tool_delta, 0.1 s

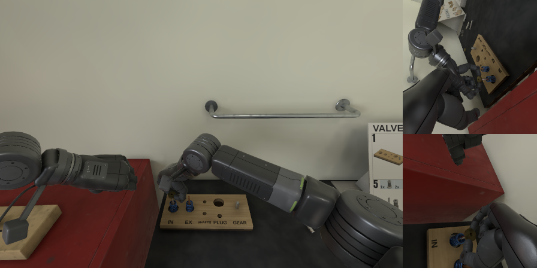R -94 433 399, 0 100 0, -79 0 61, 9, tips 17 30 106, 18 64 107, 6 44 64, -10 43 57, -22 41 52. L -200 335 339, -4 82 57, -100 0 -6, 9, tips 15 -30 124, 15 -64 126, 7 -44 74, -10 -40 66, -21 -39 60. Base. Head 9 20. Camera 502, -1 48 88, 100 2 0

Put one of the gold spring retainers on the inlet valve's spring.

R500501501500500500496t500502499i501496498m500500501r500500500l500500500 L500500500500500500499t500500500i500500499m500500500r500500500l500500500
